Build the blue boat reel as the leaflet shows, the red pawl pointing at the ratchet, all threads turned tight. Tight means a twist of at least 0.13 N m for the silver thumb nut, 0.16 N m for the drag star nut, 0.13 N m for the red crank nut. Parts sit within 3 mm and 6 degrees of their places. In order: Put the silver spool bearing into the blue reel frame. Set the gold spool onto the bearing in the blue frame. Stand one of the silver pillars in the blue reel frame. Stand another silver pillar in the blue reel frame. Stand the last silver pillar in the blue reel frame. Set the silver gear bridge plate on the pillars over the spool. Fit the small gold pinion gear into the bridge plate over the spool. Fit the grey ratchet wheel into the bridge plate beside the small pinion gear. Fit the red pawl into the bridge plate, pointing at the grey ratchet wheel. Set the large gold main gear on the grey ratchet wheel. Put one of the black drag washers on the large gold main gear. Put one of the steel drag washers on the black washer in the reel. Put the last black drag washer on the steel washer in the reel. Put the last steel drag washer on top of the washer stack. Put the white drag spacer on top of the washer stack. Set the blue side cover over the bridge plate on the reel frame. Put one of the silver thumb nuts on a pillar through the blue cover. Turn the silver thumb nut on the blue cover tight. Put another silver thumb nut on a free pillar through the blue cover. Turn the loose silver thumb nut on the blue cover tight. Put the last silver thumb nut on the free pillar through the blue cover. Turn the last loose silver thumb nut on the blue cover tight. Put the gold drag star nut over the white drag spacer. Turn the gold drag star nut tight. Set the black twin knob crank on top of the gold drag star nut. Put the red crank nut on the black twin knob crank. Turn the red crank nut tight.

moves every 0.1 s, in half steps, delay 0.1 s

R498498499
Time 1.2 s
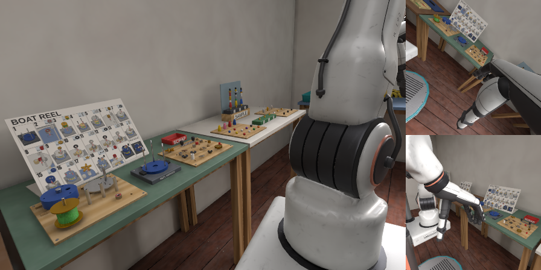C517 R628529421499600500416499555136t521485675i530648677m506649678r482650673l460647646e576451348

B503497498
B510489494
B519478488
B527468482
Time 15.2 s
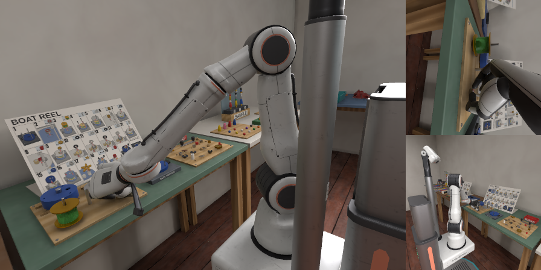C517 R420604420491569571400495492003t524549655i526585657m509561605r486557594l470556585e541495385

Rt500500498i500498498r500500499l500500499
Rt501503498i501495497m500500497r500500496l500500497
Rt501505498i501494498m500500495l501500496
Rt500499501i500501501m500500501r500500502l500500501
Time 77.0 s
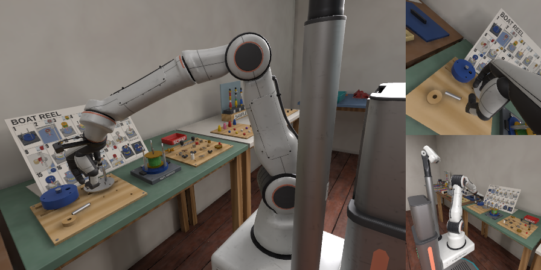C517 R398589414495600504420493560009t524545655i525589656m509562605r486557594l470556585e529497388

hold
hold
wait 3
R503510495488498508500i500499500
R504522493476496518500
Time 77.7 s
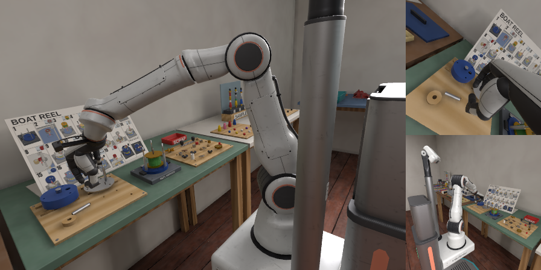C517 R397589414494600503420494559009t524545655i525589656m509562605r486557594l470556585e530497388

R507522494476496518500
R505516494479496515500
R504516493481496514500
R505518494481496514500
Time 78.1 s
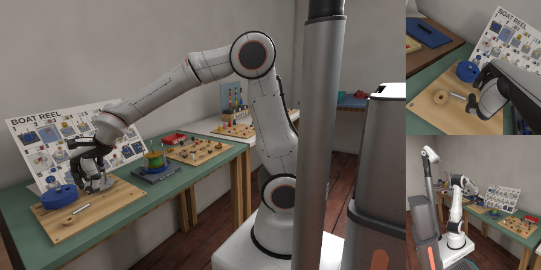C517 R397594411483598486419494558009t524545655i525588656m509562605r486557594l470556585e533497389

R505516494481496512500
R503514497483498512500
R503512497486498510500
R504512499488498508500
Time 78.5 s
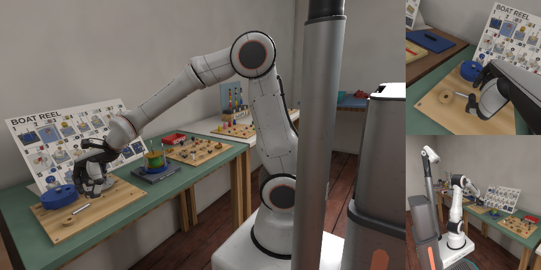C517 R397598409475593473418494556009t524545655i525588656m509562605r486557594l470556585e533496390

R503512497490498507500
R502508499492500507500
hold
R502500499
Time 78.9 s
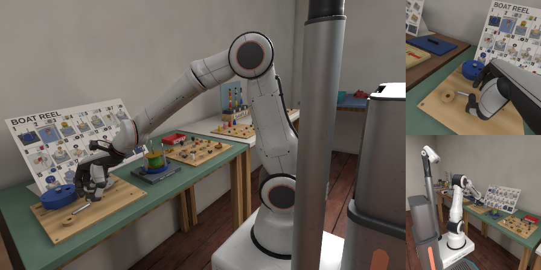C517 R397600408471590467417494556009t524545655i525588656m509562605r486557594l470556585e533497391

hold
hold
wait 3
R502512501498498501500
R502524501
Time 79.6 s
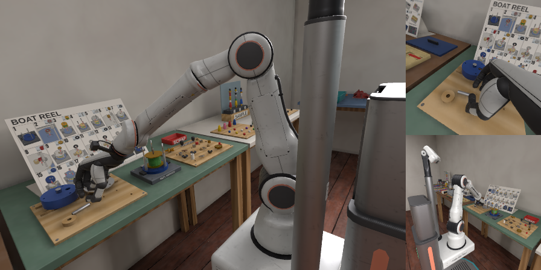C517 R397600408471590467417494556009t524545655i525588656m509562605r486557594l470556585e532497391

R502524501
R502514499
R502512501
R502510501
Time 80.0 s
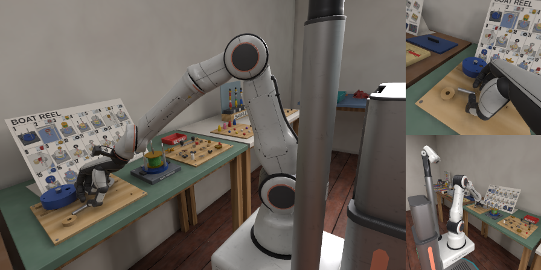C517 R397605408471589466417494555009t524545655i525588656m509562605r486557594l470556585e530497392

R502504501
hold
R502498499
Rt500503500i500497500
Rt500505500i500495500
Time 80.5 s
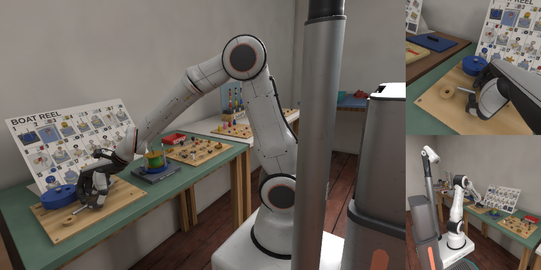C517 R397606408471589466417494555009t524545655i525588656m509562605r486557594l470556585e529498392

hold
Rt500504500i501495500
Ri501495500
Rt500503500i501495500
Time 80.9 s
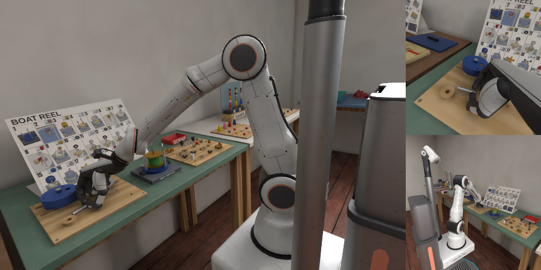C517 R397606408471589466417494555000t524551655i526582657m509562605r486557594l470556585e529498392

Rt500503500i500495500
Rt500504500i500495500
Rt500500499i500499499
Rt501502498i501497498m500500499r500501498l500500498
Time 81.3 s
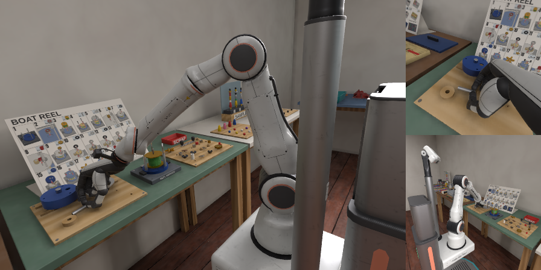C517 R396606408471589466417494555000t524552656i526579658m509562605r486557594l470556585e529498392

Rt501505496i501495496m500500495r500500496l501500496
Rr500500496l501501496
Rt500505498m500500495r500500496l501501496
Rt500503499i501497499m500500496r500500496l501501496
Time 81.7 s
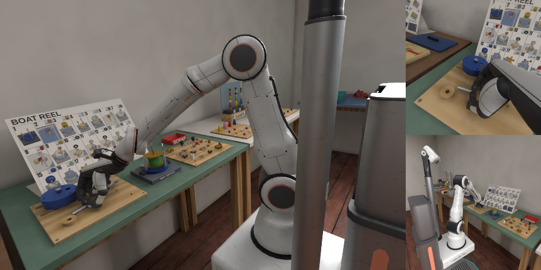C517 R397606408471589466417494555000t525552655i526578657m509562600r486557590l470556581e529498392

Rm500500496r500501496
Rm500500496r500501496l500501497
Rm500501498
hold
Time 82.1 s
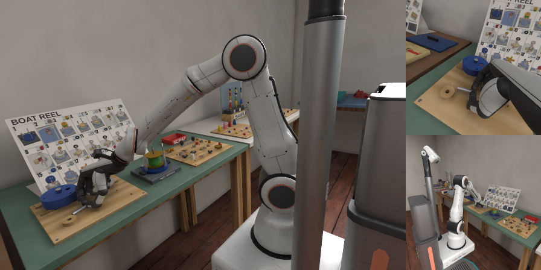C517 R397606408471589466417494555000t524552655i527578657m509562595r486558585l470558576e529498392

hold
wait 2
R502494501
R502488501
R502482501
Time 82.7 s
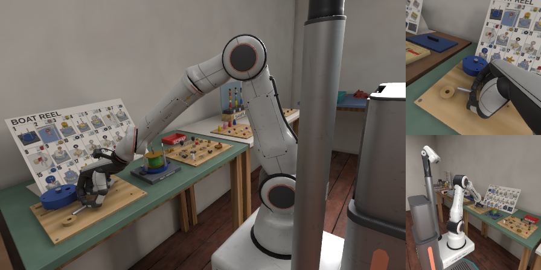C517 R397605408471589466417494555000t524552655i527578657m509563595r486558584l470558576e530497392

R502480499
R502476499
R502472499500498500500
R504468501502498499500
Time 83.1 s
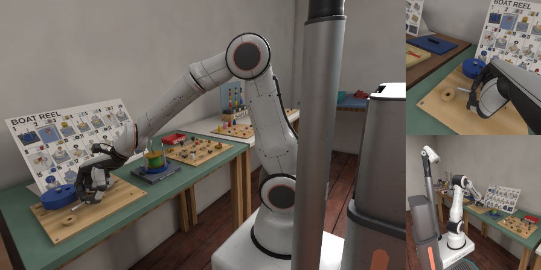C517 R397601408471589466417494555000t524552655i527578657m509563595r486558584l470558576e532497392

R505466503505500496500
R506470500510500493500
R508476500514500492500
R509478502516500491500t500504498i500495497m500500499r499502499
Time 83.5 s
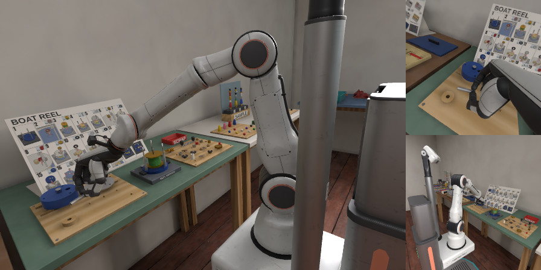C517 R398595408475593472416494555000t524552655i527578657m509563595r486558584l470558576e535496390

R509480503518498490500t500505498m500500497r500502498l500501499
R511480503521498487500i501494497m500501496r500501497l500501498
R514480504527500486500t500506498r500501497l500501497
R514482504530500483500m500501498r499501497
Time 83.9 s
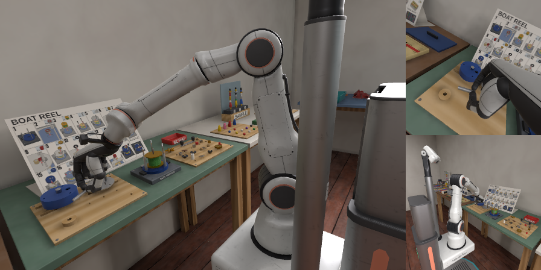C517 R401591410484598487416493553000t524552655i526578657m509564591r486559581l469559574e537496389

R516484504535500479500t501507497m500500498r499502498
R518488503539500476500
R520488502542500475500
R520492504546498473500
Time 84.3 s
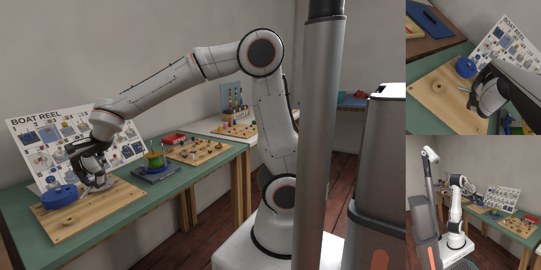C517 R405588412500599514415492552000t525552655i526578657m509564589r485561580l469559573e535496387

R522496504548498473500
R521498502546500472500
R521502502544500472500
R520506504544500472500
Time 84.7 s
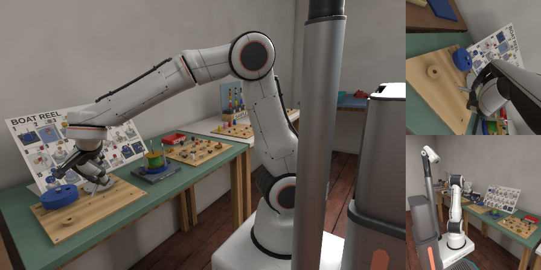C517 R410587415518587546413492549000t525552655i526578657m509564589r485561580l469559573e527498383

R522508504542500473500
R520510502540500473500
R520512502539500476500
R518516505535500477500
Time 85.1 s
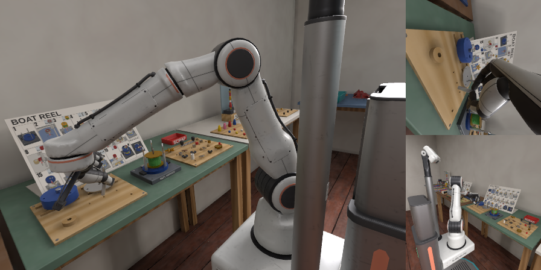C517 R414587417531566569412493547000t525552655i526578657m509564589r485561580l469559573e518501379

R518518505530500481500
R516518504524500484500
R511516503519500488500
R507516502514500490500
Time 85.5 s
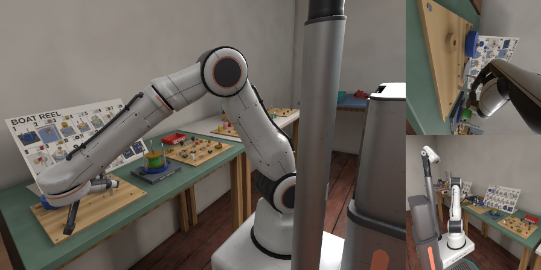C517 R417590418537548580411494545000t525552655i526578657m509564589r485561580l469559573e511505376

R506512500t500505498
R504506501503500497500t500503499i501496498
R502500501m500500502r500499501l501499501
Ri500497498m500499504r500499503l501499502
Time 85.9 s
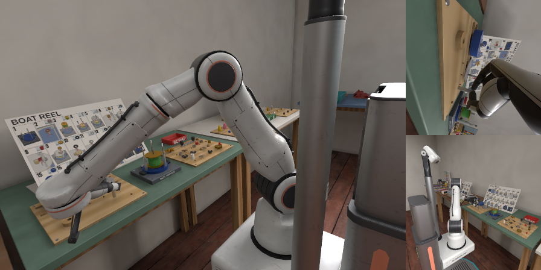C517 R418592418539543581411495545000t525552655i527578657m509564589r485561580l469559573e509506375

Rm500499504r500499503l501499503
Rm500499503
hold
hold
R502502501494500500500m500500501r500500501l501500501
